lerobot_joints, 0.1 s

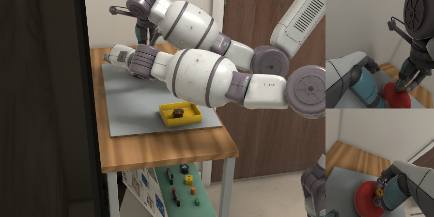R joints 41 -5 24 94 -59 -115 72, 611 -472 88, 0 2 -100, -50 -87 -1, 18, tips 22 38 153, 35 77 154, 9 76 154. L joints 58 -3 -55 59 88 -45 4, 681 -381 103, -46 -68 -57, -78 62 -9, 110, tips 22 7 153, 30 -123 154, 6 -124 154. Torso joints 553. Base. Camera 992 884 684, -27 -82 -51, -95 31 0
{"right_j1.pos": 41.3, "right_j2.pos": -4.6, "right_j3.pos": 23.7, "right_j4.pos": 93.6, "right_j5.pos": -58.7, "right_j6.pos": -115.1, "right_j7.pos": 72.5, "right_grip.pos": 15, "right_thumb_x.pos": 21.7, "right_thumb_y.pos": 38.3, "right_thumb_z.pos": 153.0, "right_index_x.pos": 34.5, "right_index_y.pos": 77.2, "right_index_z.pos": 153.9, "right_middle_x.pos": 8.9, "right_middle_y.pos": 76.2, "right_middle_z.pos": 153.8, "left_j1.pos": 58.1, "left_j2.pos": -3.1, "left_j3.pos": -54.6, "left_j4.pos": 59.0, "left_j5.pos": 87.6, "left_j6.pos": -44.6, "left_j7.pos": 3.6, "left_grip.pos": 92, "left_thumb_x.pos": 21.7, "left_thumb_y.pos": 7.0, "left_thumb_z.pos": 153.5, "left_index_x.pos": 29.8, "left_index_y.pos": -122.6, "left_index_z.pos": 154.1, "left_middle_x.pos": 5.9, "left_middle_y.pos": -123.7, "left_middle_z.pos": 154.4, "t1.pos": 553.4, "forward.pos": 0.0, "left.pos": 0.0, "turn_left.pos": 0.0}

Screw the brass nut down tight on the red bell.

{"right_j1.pos": 40.5, "right_j2.pos": -3.9, "right_j3.pos": 22.7, "right_j4.pos": 94.5, "right_j5.pos": -57.2, "right_j6.pos": -114.7, "right_j7.pos": 70.8, "right_grip.pos": 18, "right_thumb_x.pos": 21.7, "right_thumb_y.pos": 35.3, "right_thumb_z.pos": 153.0, "right_index_x.pos": 33.5, "right_index_y.pos": 80.2, "right_index_z.pos": 153.9, "right_middle_x.pos": 8.9, "right_middle_y.pos": 79.2, "right_middle_z.pos": 153.8, "left_j1.pos": 58.1, "left_j2.pos": -3.1, "left_j3.pos": -54.6, "left_j4.pos": 59.1, "left_j5.pos": 87.5, "left_j6.pos": -44.6, "left_j7.pos": 3.8, "left_grip.pos": 92, "left_thumb_x.pos": 21.7, "left_thumb_y.pos": 6.9, "left_thumb_z.pos": 153.5, "left_index_x.pos": 29.9, "left_index_y.pos": -122.7, "left_index_z.pos": 154.1, "left_middle_x.pos": 5.8, "left_middle_y.pos": -124.3, "left_middle_z.pos": 154.4, "t1.pos": 553.1, "forward.pos": 0.0, "left.pos": -0.1, "turn_left.pos": 0.0}
